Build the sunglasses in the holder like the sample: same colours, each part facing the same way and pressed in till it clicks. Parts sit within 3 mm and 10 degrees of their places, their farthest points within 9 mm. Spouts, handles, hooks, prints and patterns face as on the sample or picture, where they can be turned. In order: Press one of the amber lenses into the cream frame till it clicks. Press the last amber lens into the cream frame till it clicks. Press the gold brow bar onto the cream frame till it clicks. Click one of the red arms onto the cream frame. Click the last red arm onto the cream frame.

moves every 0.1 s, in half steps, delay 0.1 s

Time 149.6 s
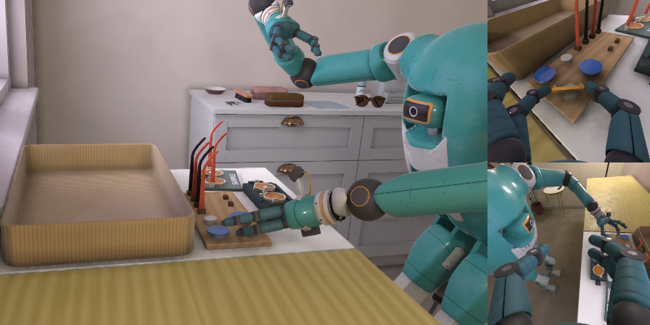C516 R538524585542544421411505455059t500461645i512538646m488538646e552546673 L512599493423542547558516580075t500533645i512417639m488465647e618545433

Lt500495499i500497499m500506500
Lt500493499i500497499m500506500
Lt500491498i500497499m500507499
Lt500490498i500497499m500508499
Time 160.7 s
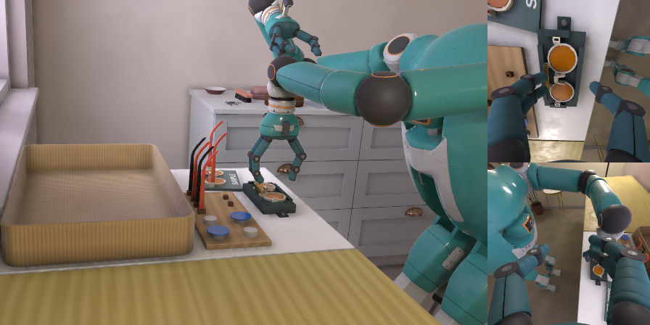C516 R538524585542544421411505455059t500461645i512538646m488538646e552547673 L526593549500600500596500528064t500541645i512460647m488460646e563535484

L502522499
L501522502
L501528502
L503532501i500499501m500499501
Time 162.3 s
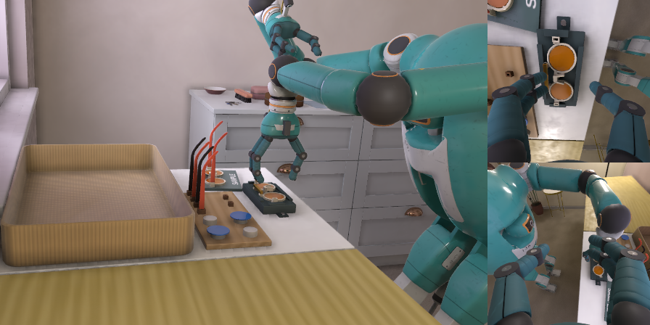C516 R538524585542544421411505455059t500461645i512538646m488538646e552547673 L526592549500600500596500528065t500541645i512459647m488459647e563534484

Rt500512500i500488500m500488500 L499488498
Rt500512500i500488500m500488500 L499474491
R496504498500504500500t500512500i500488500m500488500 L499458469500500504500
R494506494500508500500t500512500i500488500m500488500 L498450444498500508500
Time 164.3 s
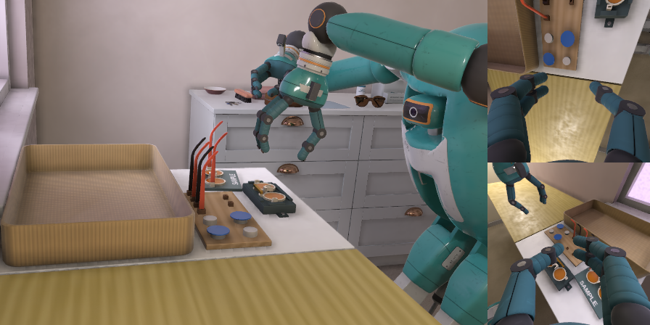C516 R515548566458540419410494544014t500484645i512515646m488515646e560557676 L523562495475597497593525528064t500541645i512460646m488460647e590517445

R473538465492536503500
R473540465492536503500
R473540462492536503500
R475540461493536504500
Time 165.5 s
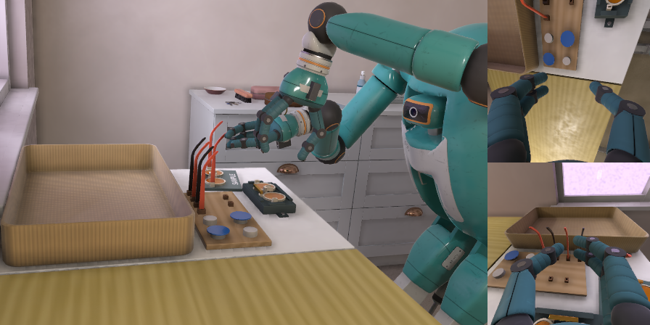C516 R500573542408523467466499594014t500484645i512515646m488515646e569594626 L523562495475597497593525528064t500541645i512460646m488460647e590517445

R475548476497520507500e515504457
R473548480498512504500e508500471
R474544488499506503500e502500485
R477538493e498500494
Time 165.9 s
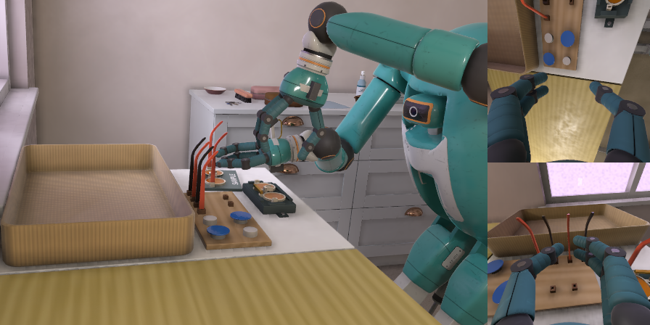C516 R494583537404518481480500598014t500484645i512515646m488515646e573595615 L523562495475597497593525528064t500541645i512460646m488460647e590517445

R482528497
R490518499499500498500
R496508500
hold
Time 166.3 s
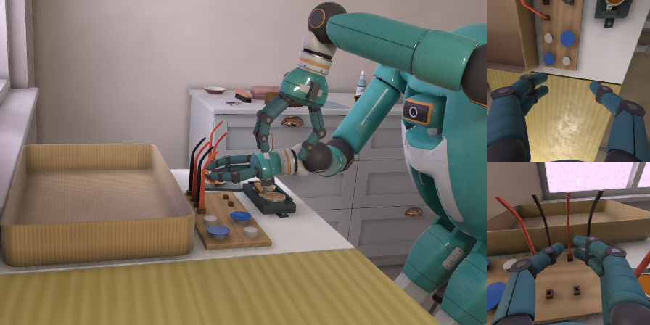C516 R490589535403517482481500598014t500484645i512515646m488515646e573595614 L523562495475597497593525528064t500541645i512460646m488460647e590517445

hold
hold
R493502500
R486506497
R480508494e500498486
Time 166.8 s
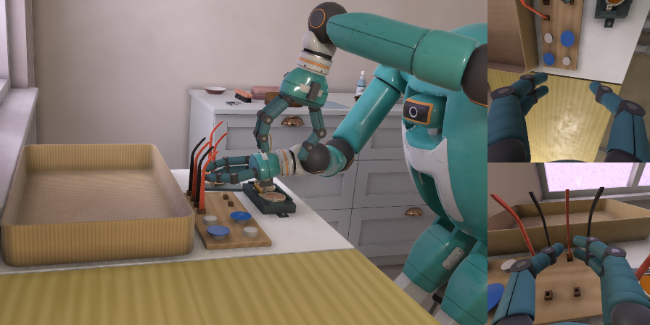C516 R489590535403518482481500598014t500484645i512515646m488515646e573595614 L523562495475597497593525528064t500541645i512460646m488460647e590517445

R475508495498502501500e509502480
R477506493e505500482
R481504496500500500500
R485502498
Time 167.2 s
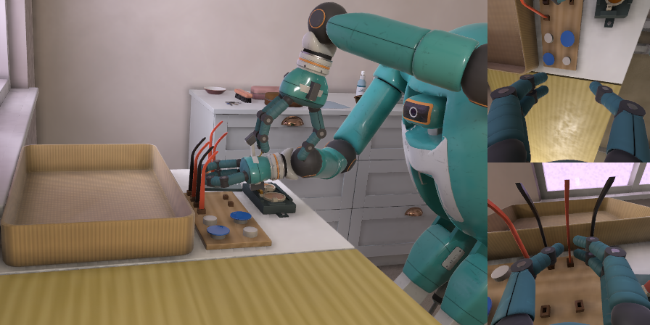C516 R484591534403517482482501598014t500484645i512515646m488515646e573594611 L523562495475597497593525528064t500541645i512460646m488460647e590517445

R490502499
hold
R499500498
hold
hold
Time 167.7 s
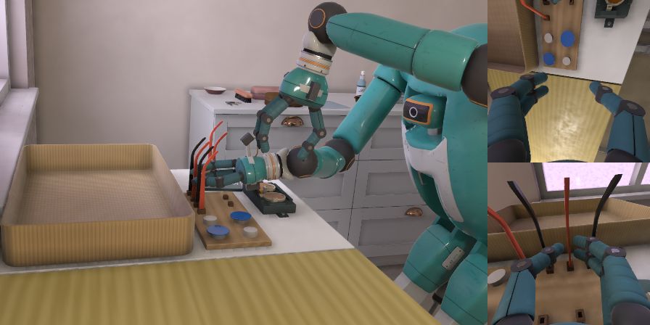C516 R482592534403517482482501598014t500484645i512515646m488515646e572594610 L523562495475597497593525528064t500541645i512460646m488460647e590517445

Rt500504500i500497500m500497500
Ri500496500m500496500
Rt500504500i500496500m500496500
Rt500504500i500496500m500496500
Rt500504500i500496500m500496500
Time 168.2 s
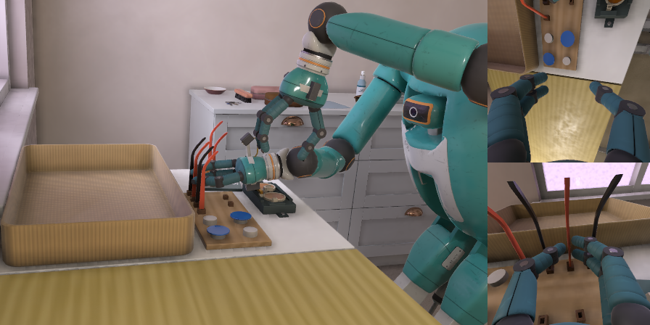C516 R482592534403517482482501598007t500487645i512512646m488512646e572594610 L523562495475597497593525528064t500541645i512460646m488460647e590517445

Rt500504500i500496500m500496500
Rt500505500i500495500m500495500
Rt500501500i500499500m500499500
Rt500512494i500491496m500491496
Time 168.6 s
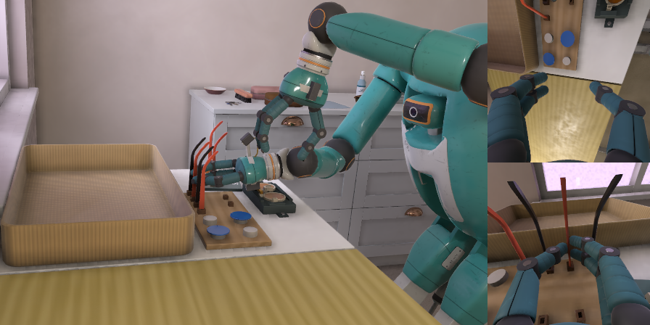C516 R482592534403517482482501598001t500490646i512508647m488509647e572594610 L523562495475597497593525528064t500541645i512460646m488460647e590517445

Rt500523486i500482490m500482490
Rt500531479i500476486m500475486
R500498500t500529480m500476486
R500492500i500476486m500475486
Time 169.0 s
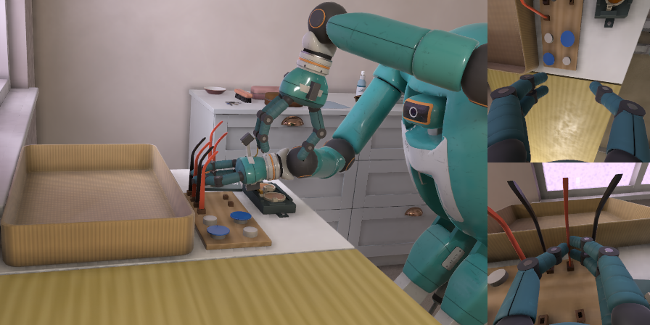C516 R482592534403517482482501598000t500493645i512507646m488508646e572594610 L523562495475597497593525528064t500541645i512460646m488460647e590517445

R500486500
R501482502
R509480506
R520480516
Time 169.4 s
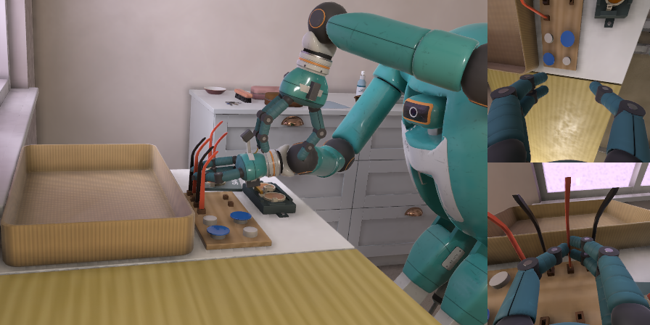C516 R482589534403517482482501598000t500493644i512507646m488508646e572593610 L523562495475597497593525528064t500541645i512460646m488460647e590517445

R538486530
R554490544500498500500e529522548
R565492553e533526559
R571494559e543526560
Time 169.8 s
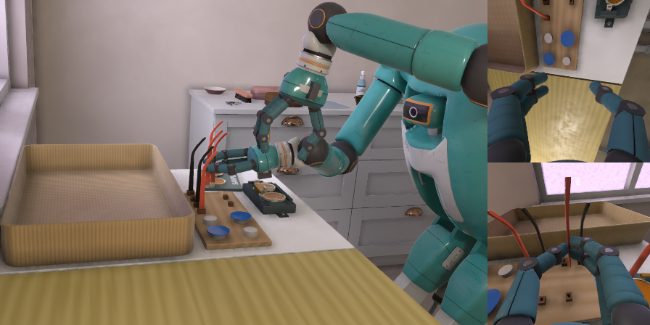C516 R490586540403518481481501598000t500493644i512507646m488508646e576597616 L523562495475597497593525528064t500541645i512460646m488460647e590517445

R574496560e549524559
R573492558501498502500e549520559
R569496556e548518557
R561496551e547512551
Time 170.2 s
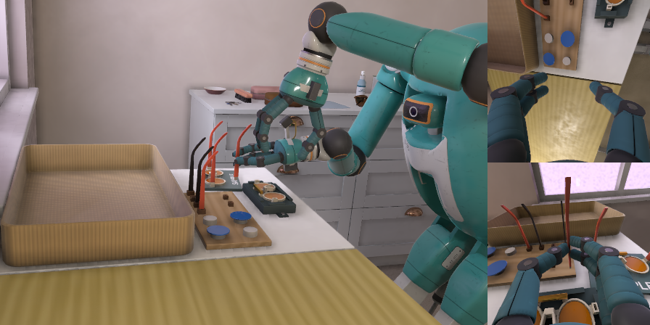C516 R507584553403517480480500598000t500493644i512507646m488508646e586602630 L523562495475597497593525528064t500541645i512460646m488460647e590517445

R545494537500500500500e535506537
R530498524e522502524
R514502510
R502500503
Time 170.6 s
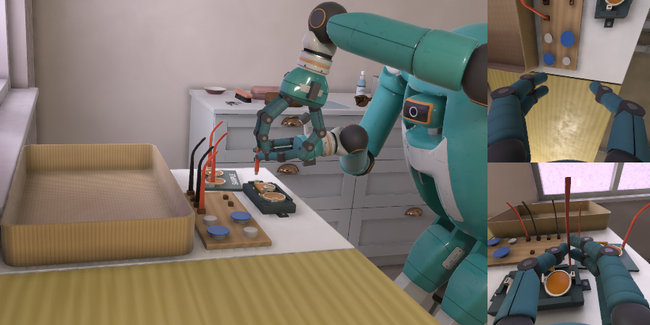C516 R518583562404518480480500598000t500493644i512507646m488508646e594604639 L523562495475597497593525528064t500541645i512460646m488460647e590517445

hold
hold
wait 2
R500506500500504500500
R500512500500508500500
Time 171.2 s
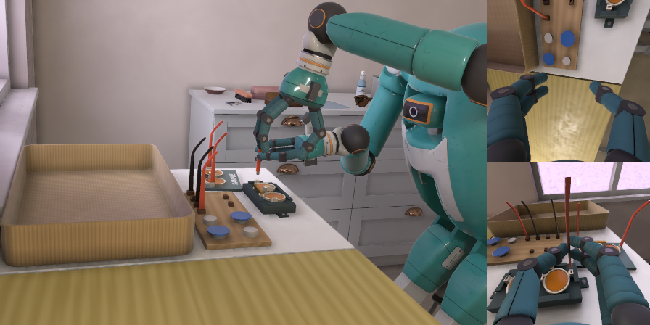C516 R517583562403517480480500598000t500493644i512507646m488508646e594604639 L523562495475597497593525528064t500541645i512460646m488460647e590517445

R501516502500508500500
R501516502499506503500t500528482
R500516500
R500514500
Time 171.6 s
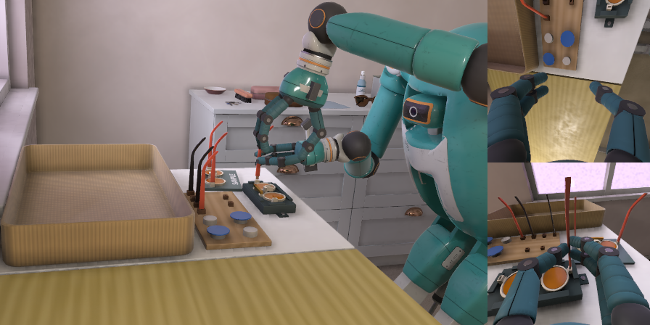C516 R518587563402516486485500599000t500493644i512507646m488508646e597605637 L523562495475597497593525528064t500541645i512460646m488460647e590517445

R500510500
R500508500
hold
R500502500
